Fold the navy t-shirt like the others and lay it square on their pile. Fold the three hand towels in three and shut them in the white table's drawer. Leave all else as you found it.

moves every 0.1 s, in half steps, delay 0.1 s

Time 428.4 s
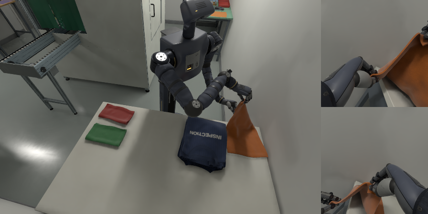C549 R635681418535592484584462462000t517538625i521554627m503552626r487547622l472549609e540651377 L641729430510524403404527497000t515458625i522448626m503454625r487453621l472451609e604699548

R496490485e488488489 L506484499506526485500
R496490485 L505482496506526485500
R494488484 L503480495507526483500
R494488481 L503480495507526483500
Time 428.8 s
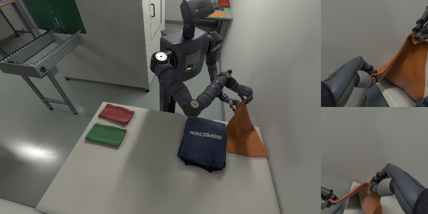C549 R634679415536592484584460462000t517538625i521554627m503552626r487547622l472549609e537649375 L642726429495527404409538516000t515458625i522448626m503453625r487453621l472451609e617693551

R495488479498500499500 L505478496505526482500t504466482i497521490
R495488479 L505478496505526482500
R495486479 L503476495505528482500
R495484479 L503474495507526483500
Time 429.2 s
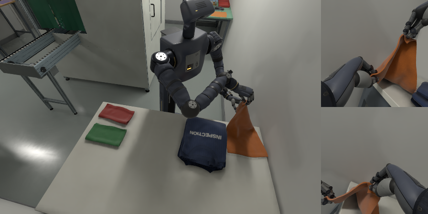C549 R633676410536592483583460462000t517538625i521555627m503552626r487547622l472549609e534648373 L642722429481533408419548534000t515458625i522448626m503453625r487453621l472451609e630686552

R493484478499498497500 L505472493514516480500
R491482474 L501468491519508476500
R488478472499498497500 L499460487522504474500
R487474469499498497500 L497452483520504475500
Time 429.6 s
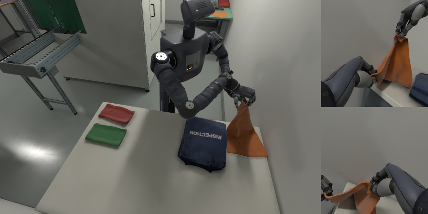C549 R632673406538591483583459463000t517538625i521555627m503552626r487547622l472549609e530646371 L643716427475545414432555549000t515457624i522448626m503453625r487453621l472451609e637680553

R488476472 L492450483515506479500e370584491
R490480476498498499500 L498462492514504483500e356592467
R491482477 L504472498516502484500e391568457
R491478474499498497500e476480489 L504466491518502481500e441544452
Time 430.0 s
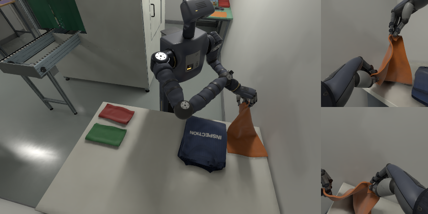C549 R629668400539590483583457464000t517538625i521555627m503552626r487547622l472549609e525643368 L642707425480559421443558558000t515457624i523447626m503453625r487453621l472451609e614694552

R489472466499498497500 L502454482520502477500e473534448
R488470460499496497500 L502448479516498480500e480532440
R486468457498496496500 L501448477509492487500e472532435
R482470452498498496500 L499446473504488491500
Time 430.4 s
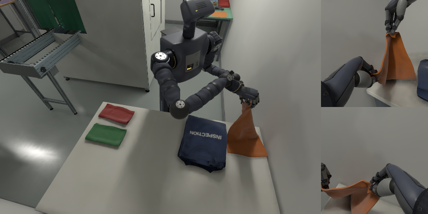C549 R627663393541590483583456466000t517538625i521555627m503552626r487547622l472549609e519639365 L643699422489570430452558566000t515456624i523447626m503453625r487453621l472451609e604702541

R482468449498498496500 L498444467504486491500e483526425
R484466445499498494500 L499442463504486491500e508518431
R484466445499496494500 L500440461504486491500e530510435
R484466445498496496500 L500440461504486491500e543506437
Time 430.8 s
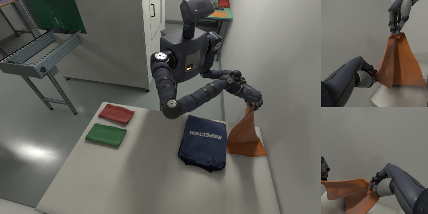C549 R624656382544588483582453468000t518538625i521555627m503552626r487547622l472549609e510636363 L644687415501573432450560563000t515456624i523447626m503453625r487453621l472451609e601708525

R483464447498496496500 L500438461504486491500e551500436
R484464453499498494500 L500438464504486491500e546496429
R484466455499498494500 L498438467502486489500e547492428
R487466462498496496500 L496440473502486489500e540490428
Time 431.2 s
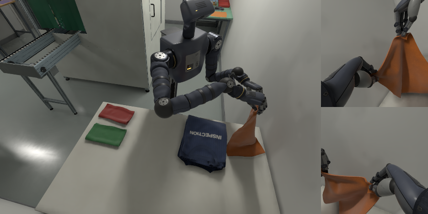C549 R621649371548586483581450471000t518538625i521555627m503552626r487547622l472549609e501632362 L644674407513574434447561559000t515456624i523447626m503453625r487453621l472451609e611708511

R490466469498496496500 L496440481504488491500e537484428
R493464478495498497500 L497438486506490492500e552474434
R493466486494500498500 L497440491510494490500e558468436
R493466488491502499500 L497440493511496488500e549466432
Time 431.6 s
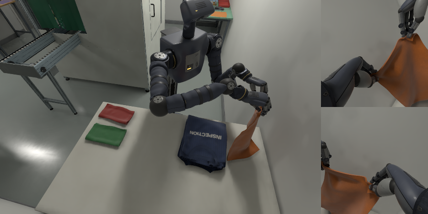C549 R618642365551585483580447474000t518538625i521555627m503552626r487547622l472549609e497628362 L644661403524575438446564556000t515456624i523447626m503453625r487453621l472451609e620704496

R493466488491502499500 L497440493512498486500
R492466490491500499500 L497438493512498486500
R491466489489500498500 L497438493511496488500
R492466490488500499500 L497440493511496488500e542444434
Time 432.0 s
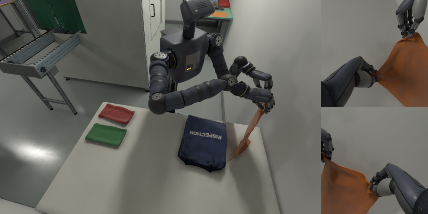C549 R617635362551583477580444477000t518538625i521555627m503552626r487547622l472549609e495625362 L644649401533577445451564560000t515456624i523447627m503453625r487453621l472451609e629696481

R493466493490500500500 L497440493513498487500e553432444
R495466494491500499500 L498440496513498487500e550428447
R495468494491502499500 L499440497511496488500e535432449
R492468494488502499500 L498440496511496488500
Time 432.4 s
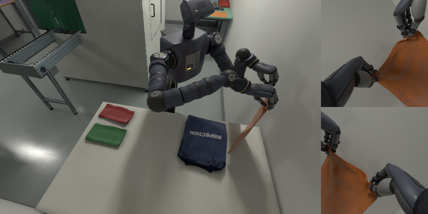C549 R616627360552581471579442481000t518538625i521555627m503552626r487547622l472549609e494621362 L643636400541578452455563564000t515456624i523447627m503453625r487453621l472451609e639683468

R493466495488502499500 L498438496511498488500
R495476497 L498456499508498491500
L499480502
R498500499
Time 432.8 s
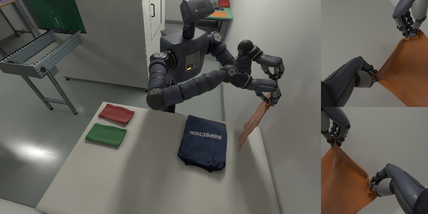C549 R615621359552578466579440484000t518538625i521555627m503552626r487547622l472549609e494618363 L643624399548577458459562567000t515455624i523446627m503453625r487453621l472451609e642671459

hold
R498502499500500500500
R497498498498500499500 L502496501501500498500
R497486498496500499500 L500474500506500495500e517464490
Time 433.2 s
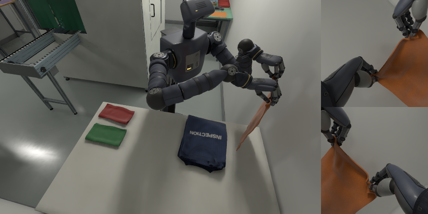C549 R615621359552578466579440484000t518538625i521555627m503552626r487547622l472549609e494618363 L643623400548577459459562567000t515455624i523446627m503453625r487453621l472451609e642670458

R497478498493500500500 L501458498508498491500e533436486
R497484498 L502468501507498493500e527450492
R497494498
hold
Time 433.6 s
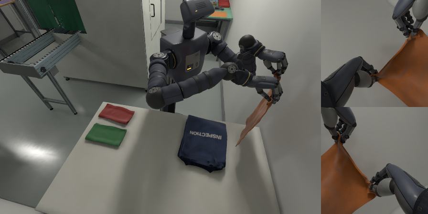C549 R614617359553577463579440487000t518539625i521555627m503552626r487547622l472549609e494617363 L643617399552577463461560569000t515455624i523446627m503453625r487453621l472451609e647661456

hold
L500500500
hold
hold
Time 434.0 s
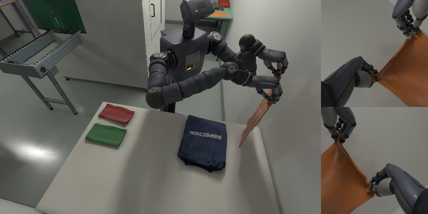C549 R614617359553577463579440487000t518539625i521555627m504548625r487547622l472549609e494616363 L643617400552577463461560570000t515455624i523446627m503453625r487453621l472451609e647661456

hold
hold
hold
hold
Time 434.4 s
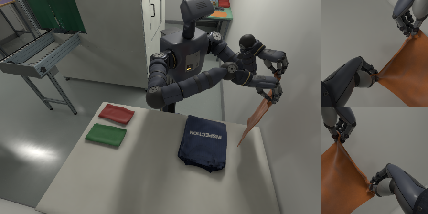C549 R614617359553577463579440487000t518539625i521555627m504548625r487547622l472549609e494617363 L643617400552577463461560570000t515455624i523446627m503453625r487453621l472451609e647661456

hold
hold
hold
hold
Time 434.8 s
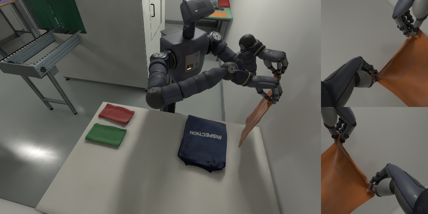C549 R614617359553577463579440487000t518539625i521555627m504548625r487547622l472549609e494617363 L643617400552577463461560570000t515455624i523446627m503453625r487453621l472451609e647661456

hold
hold
hold
hold
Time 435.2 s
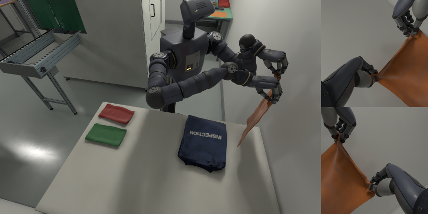C549 R614617359553577463579440487000t518539625i521555627m504548625r487547622l472549609e494617363 L643617400552577463461560570000t515455624i523446627m503453625r487453621l472451609e647661456

hold
hold
hold
hold
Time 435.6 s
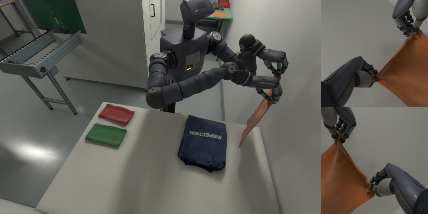C549 R614617359553577463579440487000t518539625i521555627m504548625r487547622l472549609e494617363 L643617400552577463461560570000t515455624i523446627m503453625r487453621l472451609e647661456

hold
hold
hold
hold
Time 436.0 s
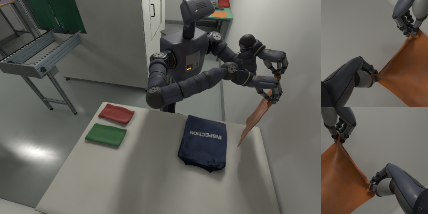C549 R614617359553577463579440487000t518539625i521555627m504548625r487547622l472549609e494617363 L643617400552577463461560570000t515455624i523446627m503453625r487453621l472451609e647661456

hold
hold
hold
B500500496
B500500488
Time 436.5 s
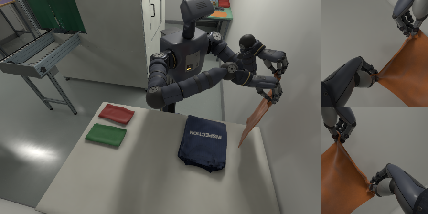C549 R614617359553577463579440487000t518539625i521555627m504548625r487547622l472549609e494617363 L643617400552577463461560570000t515455624i523446627m503453625r487453621l472451609e647661456

B500500476
R496500499500502500500 L497498498 B500500466
B500500456
B500500448
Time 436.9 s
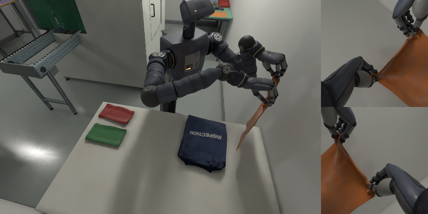C549 R606617355550577460578440481000t518539625i521555627m504548625r487547622l472549609e486617366 L638617393550577460465560572000t515455624i523446627m503453625r487453621l472451609e645661449

R496498498 L497500501 B500500440
B500500434
L497500501 B500500428
B500500424
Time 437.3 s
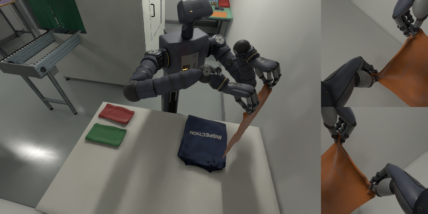C549 R582617344542577452573440468000t518539625i521555627m504548625r487547622l472549609e465617376 L619617377542577452478560577000t515455624i523446627m503453625r487453621l472451609e636661431

B500500420
R498500501 B500500418
L500498500 B500500417
B500500418
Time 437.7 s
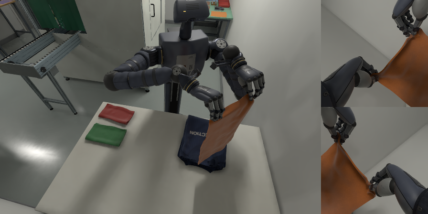C549 R546617337530577443564440452000t518539625i521555627m504549625r487547622l472549609e441617395 L590617361530577444496560580000t515455624i523446627m503453625r487453621l472451609e619661409

B500500420
B500500423
B500500427
B500500433
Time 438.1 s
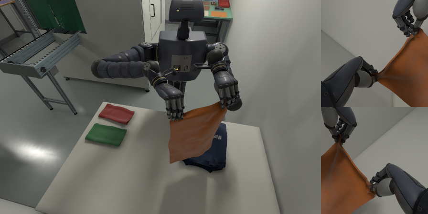C549 R510617339516577438551440439000t517539625i521555627m504549625r487547622l472549609e421617420 L558617351516577438515560579000t515455624i523447626m503453625r487453621l472451609e597661392

L502500502 B500500440
B500500448
L504500501 B500500457
R504500499 B500500466
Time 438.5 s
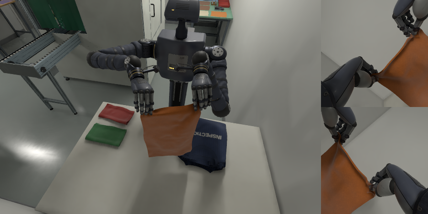C549 R483617346504577436539440430000t517539625i521555627m504549625r487547622l472549609e410617442 L532617349505577436529560574000t515455624i523447626m503453625r487453621l472451609e579661382

L504500501 B500500476
L504500501 B500500486
R504498499 L506500500
hold
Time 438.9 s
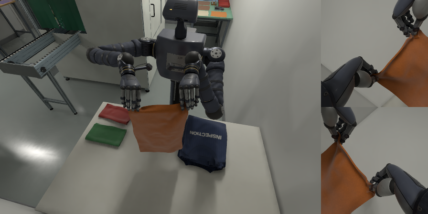C549 R472617351499577436533440428000t517539625i521555627m504549625r487547622l472549609e407617452 L522617350500577436535560572000t515455624i523447626m503453625r487453621l472451609e570661379

hold
hold
hold
hold
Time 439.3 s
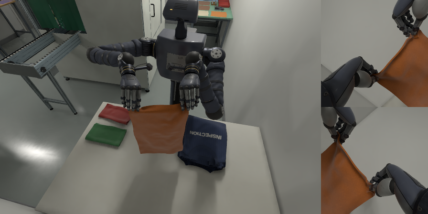C549 R473617351499577436533440427000t517539625i521555627m504549625r487547622l472549609e407616452 L522617350499577436535560572000t515455624i523447626m503453625r487453621l472451609e570661379

R495500482502504499500 L493500477502504499500
R491500465504508500500 L488498451504508500500
R488500457504508500500 L485500437504508500500
R484500459504508500500 L483500438504510500500
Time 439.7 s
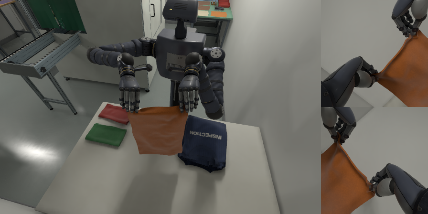C549 R471617347498578437531441426000t517539625i521555627m504549625r487547622l472549609e408616449 L520617346498578437537559572000t515455624i523447626m503453625r487453621l472451609e571661379

R481500462504510499500 L481500445504510500500
R478498465504510499500 L479498450502510499500
R479498467504510500500 L480498452502510499500
R479498467504508500500 L480498452504510500500
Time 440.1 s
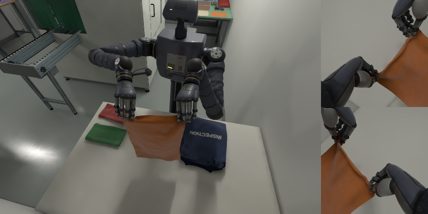C549 R467617339494580440526443422000t517539625i521555627m504549625r487547622l472549609e412615445 L516617334494580440542556571000t515455624i523447626m503453625r487453621l472451609e571660379

R477502468504508500500 L478500453504508500500
R473504470504506500500e511492489 L473502457504506500500
R468508474504506499500e508492493 L468506461502504499500
R463510476504506499500 L463510465502506499500e498482494
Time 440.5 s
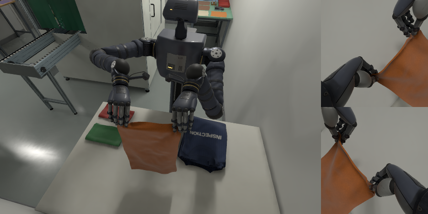C549 R463618332491582444522446419000t517539625i521555627m504549625r487547622l472549609e415614441 L511618324491582444546554571000t515455624i523447626m503453625r487453621l472451609e569658378

R459518477504504499500 L459514466504506499500e505478492
R457522476504504500500 L457516467504504500500e497478493
R453528477504506500500 L452520469504504500500e497478493
R450528481504506499500 L447522473504506499500e495476493
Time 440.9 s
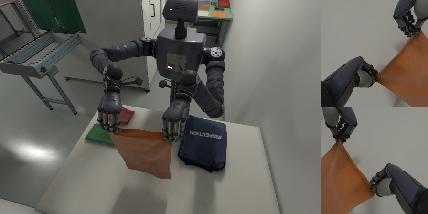C549 R454622327490584447519449416000t517539625i521555627m504549625r487547622l472549609e415614441 L503621317490584446549551571000t515455624i523447626m503453625r487453621l472451609e568654377

R447532484504504499500 L446524476504506499500e495474493
R445534485504504500500 L443526479504506500500e493468492
R441536486504506500500 L441528480504504500500e492470495
R444536489504506499500 L444528483504504500500
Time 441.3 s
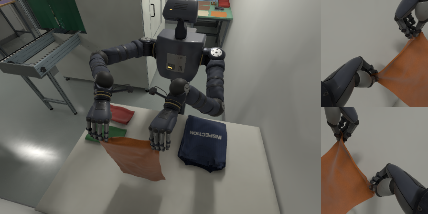C549 R443628323489586450515451414000t517539625i521555627m504549625r487547622l472549609e415617441 L491626312489586450552548571000t515455624i523447626m503453625r487453621l472451609e566648375

R466524494 L464518490
R487508499 L486506497500502500500
hold
R503496501501500502500
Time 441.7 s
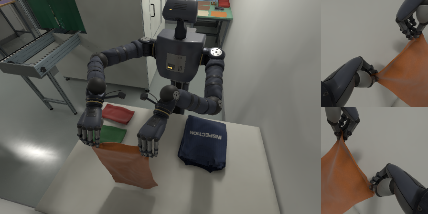C549 R435634321488587451513453413000t517539625i521555627m504549625r487547622l472549609e414620441 L483630309488587452553547571000t515455624i523447626m503453625r487453621l472451609e563645375

L503498501
hold
R498502501
hold
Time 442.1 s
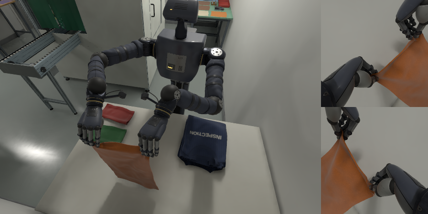C549 R435633321488587452513453413000t517539625i521555627m504549625r487547622l472549609e414619441 L483630309488587452553547571000t515455624i523447626m503453625r487453621l472451609e563645375

hold
hold
hold
hold
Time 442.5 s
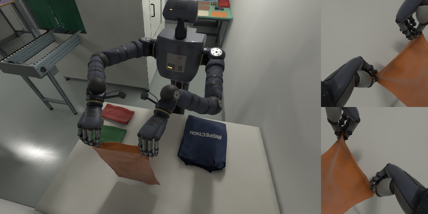C549 R435633322488587452513453413000t517539625i521555627m504549625r487547622l472549609e414620441 L483630309488587452553547571000t515455624i523447626m503453625r487453621l472451609e563645375

hold
hold
hold
hold
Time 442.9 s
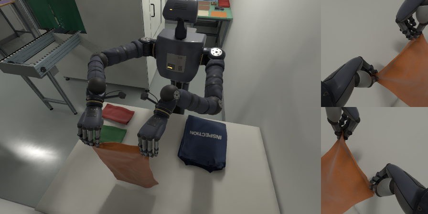C549 R435634321488587452513453413000t517539625i521555627m504549625r487547622l472549609e414620441 L483630309488587452553547571000t515455624i523447626m503453625r487453621l472451609e563645375

hold
hold
hold
hold
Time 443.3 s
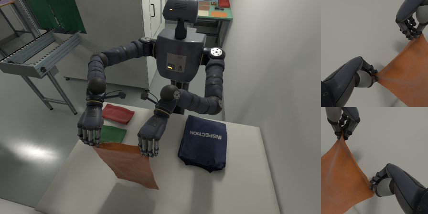C549 R435634321488587452513453413000t517539625i521555627m504549625r487547622l472549609e414620441 L483630309488587452553547571000t515455624i523447626m503453625r487453621l472451609e563645375

hold
hold
hold
hold
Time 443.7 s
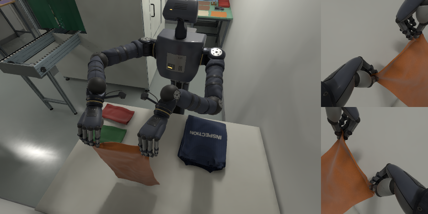C549 R435633321488587452513453413000t517539625i521555627m504549625r487547622l472549609e414620441 L483630309488587452553547571000t515455624i523447626m503453625r487453621l472451609e563645375

hold
hold
hold
hold
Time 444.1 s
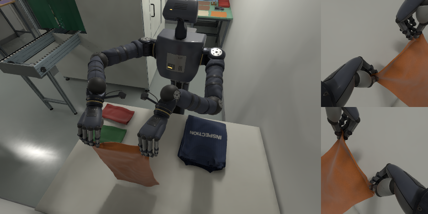C549 R435633321488587452513453413000t517539625i521555627m504549625r487547622l472549609e414620441 L483630309488587452553547571000t515455624i523447626m503453625r487453621l472451609e563645375

hold
hold
hold
hold
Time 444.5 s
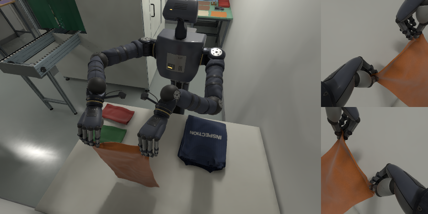C549 R435633321488587452513453413000t517539625i521555627m504549625r487547622l472549609e414620441 L483630309488587452553547571000t515455624i523447626m503453625r487453621l472451609e563645375

hold
hold
hold
hold
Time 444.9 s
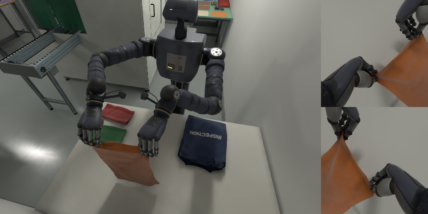C549 R435633321488587452513453413000t517539625i521555627m504549625r487547622l472549609e414620441 L483630309488587452553547571000t515455624i523447626m503453625r487453621l472451609e563645375

R500506506 L502512506
R502516512502500499500 L504526511502500499500
R504522516504500499500 L506536515504500499500
R505522519504500499500 L505534519
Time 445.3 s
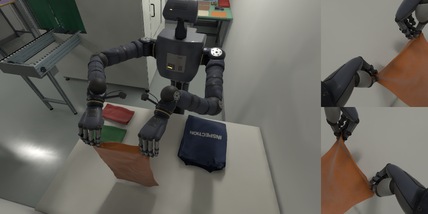C549 R435635323488587452513453412000t517539625i521555627m504549625r487547622l472549609e413620442 L483632310488587452553546571000t515455624i523447626m503453625r487453621l472451609e564647376

R504524522 L506536521504500499500
R505526524504500500500 L507536523504500499500
R506528528506500500500 L508538527506500498500
R508532531507500497500 L510540531506500498500
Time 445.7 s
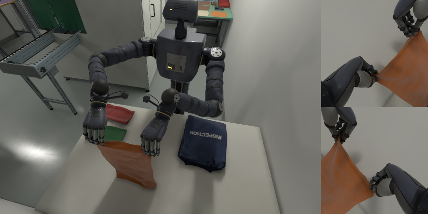C549 R437640327488588454513456411000t517539625i521555627m504549625r487547622l472549609e411623445 L485640315488588454553544572000t515455624i523447626m503453625r487453621l472451609e566653377

R509536535507500497500 L509542535507500497500
R511536539506500500500 L509542540508502499500
R512540543506500500500i498475489 L510542543508502499500
R512544547507500497500 L512544547507500497500
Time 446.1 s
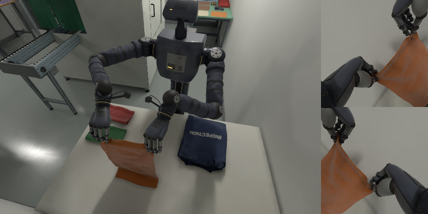C549 R438648334489590458512460409000t517539624i521555627m504543622r487547622l472549609e407626449 L487649322489590458554540574000t515455624i523447626m503453625r487453621l472451609e569660379

R512546549507500497500e482510531 L512544549507500497500e521528511
R513546551508500499500t503533483 L513546551507500497500
R514546554508500499500 L514546554508500499500
R515550556507500497500 L515546556508500499500
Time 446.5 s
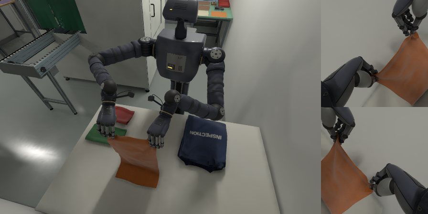C549 R441658345490592463511464407000t516541624i521556627m504543622r487547622l472549609e404628456 L489659333491592463555536576000t515455624i523447626m503453625r487453621l472451609e574667381

R515550556507500497500t503533483i497473488m500497499 L513546557507500497500
R515550556508498499500 L513546555507500497500
R513550555508498499500 L513548555507500497500
R513550555508500499500 L515548556507500497500
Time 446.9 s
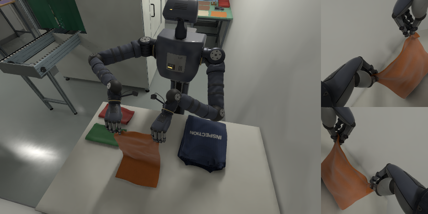C549 R444668357492594468511469406000t517543624i523557628m504543622r487547622l472549609e400633463 L492669345492594468555531578000t515455624i523447626m503453625r487453621l472451609e577674386

R514546554507500497500t503530484i495471488 L514546554507500497500
R516546554507500497500t504523487m501497498e490506530 L514544553507500497500
R514546553508500499500e494506524 L514542553508500499500
R513542551510500498500t505523487 L513542551508500499500
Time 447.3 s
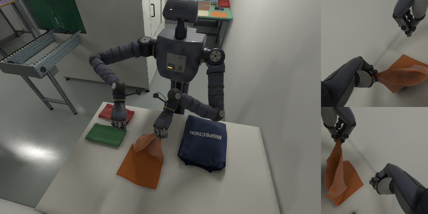C549 R447679369493596473511474404000t514552621i523551626m503543622r487547622l472549609e398636470 L495679356493596473555526579000t515455624i523447626m503453625r487453621l472451609e581681391

R513544551510500498500t501491504i498499500m501507503r500504500l501504500 L513542551509500496500e516520520
R513544551509500496500 L513544551509500496500
R513542551509500496500t501493503l500503500 L513544551509500496500
R514542553510500498500t501501499i499491497m500504501 L512542553510502498500
